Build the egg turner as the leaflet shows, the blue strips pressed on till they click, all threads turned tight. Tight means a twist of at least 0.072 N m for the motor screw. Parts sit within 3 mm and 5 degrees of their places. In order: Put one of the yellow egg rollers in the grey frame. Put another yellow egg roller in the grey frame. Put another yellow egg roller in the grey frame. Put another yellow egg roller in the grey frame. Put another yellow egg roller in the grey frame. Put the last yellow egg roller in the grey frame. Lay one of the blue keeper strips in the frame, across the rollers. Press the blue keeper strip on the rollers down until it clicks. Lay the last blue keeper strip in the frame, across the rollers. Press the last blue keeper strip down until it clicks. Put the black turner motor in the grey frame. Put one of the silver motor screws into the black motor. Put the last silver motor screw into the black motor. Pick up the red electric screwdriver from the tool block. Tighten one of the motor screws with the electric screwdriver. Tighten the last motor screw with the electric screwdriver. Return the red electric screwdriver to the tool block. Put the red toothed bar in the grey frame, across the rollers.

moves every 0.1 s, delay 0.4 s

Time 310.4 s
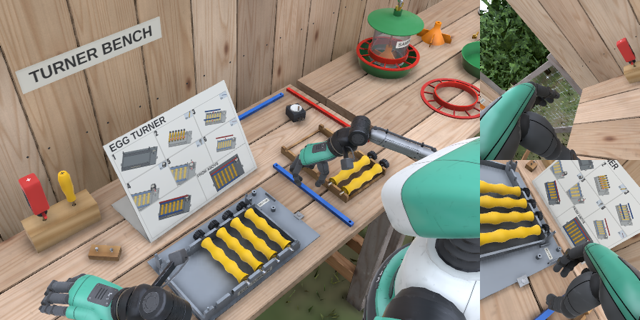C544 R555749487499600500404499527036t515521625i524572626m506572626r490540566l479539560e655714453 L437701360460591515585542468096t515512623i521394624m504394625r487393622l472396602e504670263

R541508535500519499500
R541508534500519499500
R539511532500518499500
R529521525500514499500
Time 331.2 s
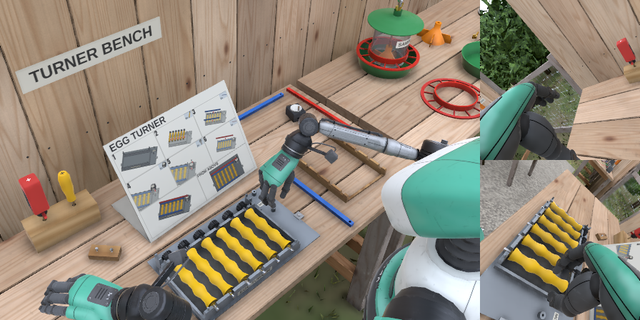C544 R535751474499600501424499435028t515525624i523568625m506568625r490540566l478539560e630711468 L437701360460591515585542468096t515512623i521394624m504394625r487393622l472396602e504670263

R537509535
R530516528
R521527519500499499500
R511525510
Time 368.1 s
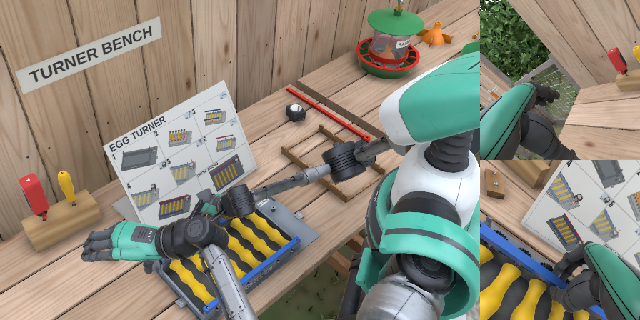C544 R485765455499600500433499574009t515535624i523559625m506559625r490540563l479539557e574729483 L448701387458591508589542482096t515512623i521394624m504394625r487393622l472396602e529670302

hold
Rr500501498l500501498
R500502500
R500503500
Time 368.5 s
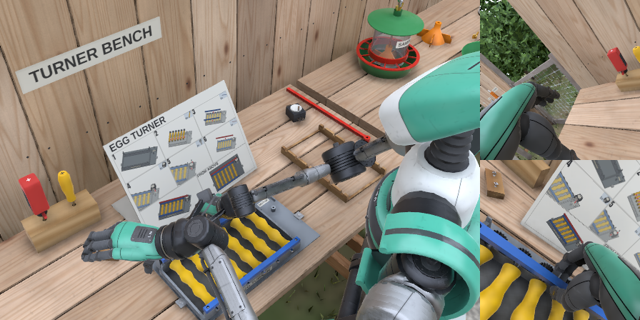C544 R485765455499600500433499574009t515535624i523559625m506559625r490540560l479539554e574729483 L448701387458591508589542482096t515512623i521394624m504394625r487393622l472396602e529670302

R501503500r500501498l500501499
R501503500e499498502
R500503500
R500503500t501517494r499502499l500501500
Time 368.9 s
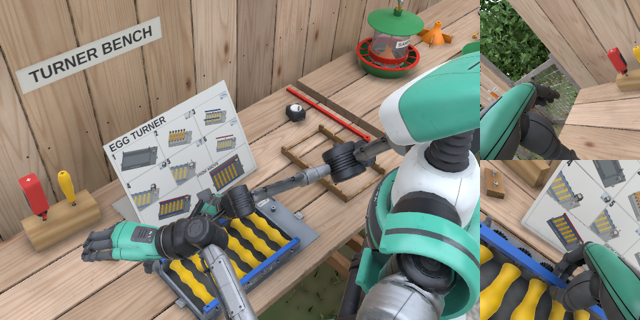C544 R485766455499600501433499574009t515535624i523559625m506559625r490541558l479540552e574729483 L448701387458591508589542482096t515512623i521394624m504394625r487393622l472396602e529670302

hold
hold
R501501501t501511497i499495498m500495498
R501499501t500502500i500499500m500499500r500499500
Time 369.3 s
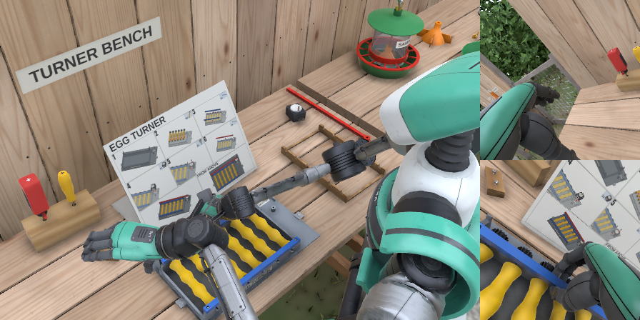C544 R485766455498600501433498574009t515535624i523559625m506559625r490542556l478541551e574728483 L448700387458591508589542482096t515512623i521394624m504394625r487393622l472396602e530669302

R501499501t500499500i500501500m500501500
R501498501t500499500i500502500m500502500
Rt500499500i500502500m500502500
R501498500t500498500i500502500m500502500
hold
Rt500499500
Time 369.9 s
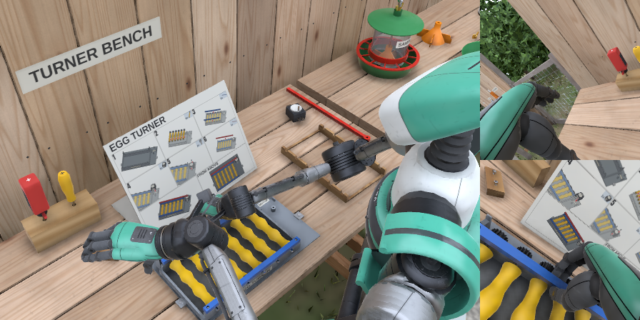C544 R485766455499600501433499574012t515533624i523560625m506560625r490542556l478542551e574729483 L448701387459591508589542482096t515512623i521394624m504394625r487393622l472396602e530669302

hold
hold
R500499500t500505500i500495500m500495500r500498510l501497509
R500498500
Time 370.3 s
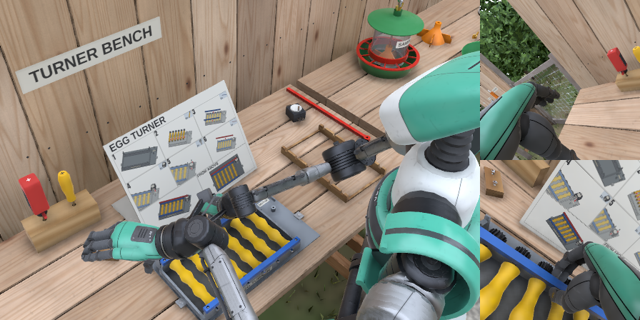C544 R485765456499600501433499574016t515531624i523563625m506562625r490542556l478542551e574729484 L448701387458591508589542482096t515512623i521394624m504394625r487393622l472396602e529669302

Rt500505500i500499500m500498500
Rt501506498i499496498m500496498l500500501
Rt502521491i498488495m499489494r500500498l500500498
Rt504534482i497481492m499482490r500500497l501500497
Rt505538479i497479491m499480489
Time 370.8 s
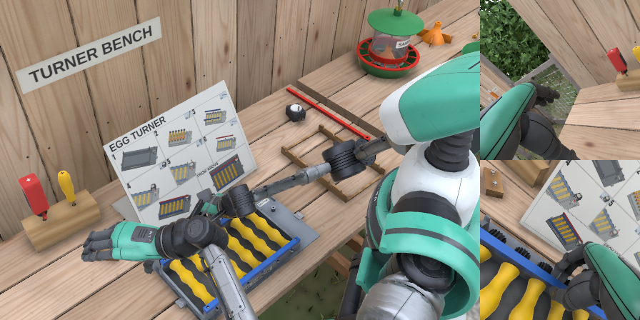C544 R485765456499600501433499574012t515534625i524560626m506560626r490540565l479539559e574728484 L448701387458591508589542482096t515512623i521394624m504394625r487393622l472396602e529669302

Rt505536480r500500497l501501497
Rr500500497
Rl500500498
R500501499t504537479r500501497l500500498
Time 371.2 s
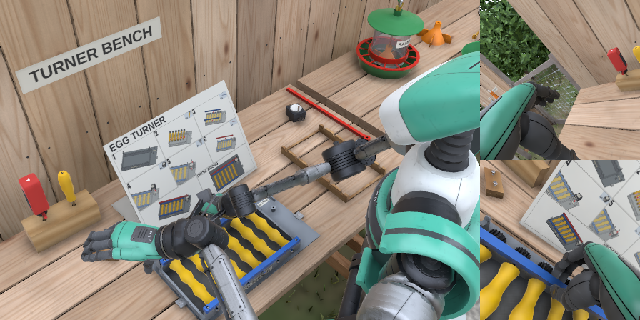C544 R485765456499600500433499574008t515537623i524560625m507559625r490540563l479539557e574728484 L448701387458591508589542482096t515512623i521394624m504394625r487393622l472396602e529669302

R500505498
R501510498r500501497l500501498
R501515498
R501519499i492480491r500501498l500501498
